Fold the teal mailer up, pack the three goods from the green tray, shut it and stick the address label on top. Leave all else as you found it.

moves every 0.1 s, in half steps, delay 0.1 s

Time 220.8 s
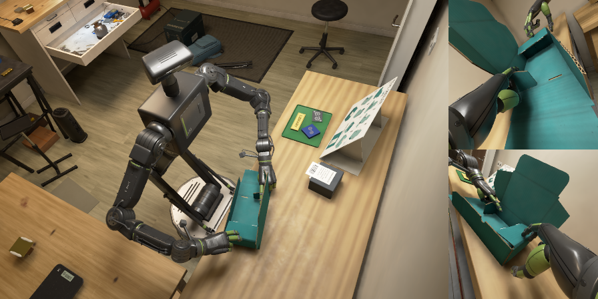C553 R467803362532592524591463519067t515513625i525596624m500595624r490541566l479539559e365771378 L508820424500593463498537593000t520411577i536361601m506460564r490462558l478462554e513781540

Rt500524500
hold
hold
hold
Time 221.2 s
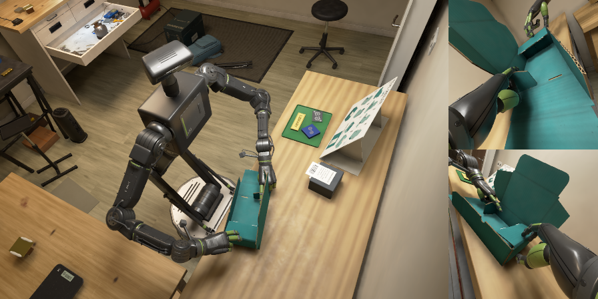C553 R467803362532592524591463519044t515537625i525596624m500595624r490541566l479539559e365770378 L508820424500593463498537593000t520411577i536361601m506460564r490462558l478462554e513781540

hold
hold
R500508514500502504500
R498508518500510502500e482492506
R498510518500512502500
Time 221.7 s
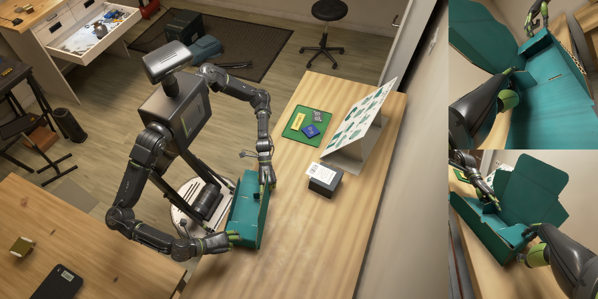C553 R467803362534591523591463516044t515537625i525595624m501594624r490541566l479539559e364770379 L508820424500593463498537593000t520411577i536361601m506460564r490462558l478462554e513781540

R500508518500514504500
R500508518500514504500
R500508516500514504500
R500508516500514504500
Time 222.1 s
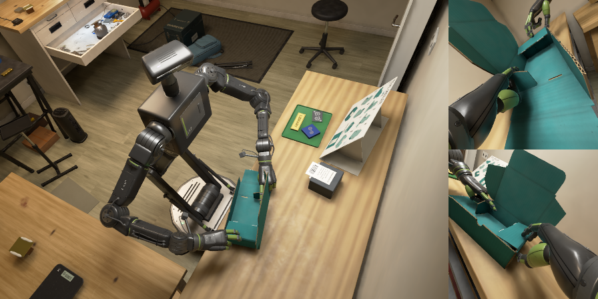C553 R467803364537591517592462502044t515537625i525595624m501596624r490541566l479539559e358768381 L508820424500593463498537593000t520411577i536361601m506460564r490462558l478462554e513781540

R500508516500512502500t500500499
R502508512500506502500t502499499
Rt504497499m502499500
Rt507498499
